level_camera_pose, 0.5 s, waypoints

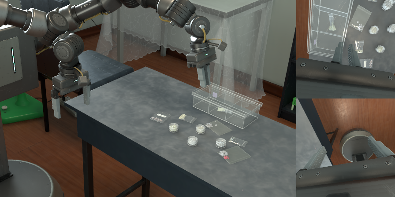R -221 748 1262, 0 100 0, -67 0 -74, 110. L 229 733 1435, 21 96 -18, -67 0 -74, 15. Camera 857, 2 49 87, 100 -3 0
R445687566500600500433500426110 L557683609521596482433500426015

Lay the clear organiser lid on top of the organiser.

L542673614521596482433500426091
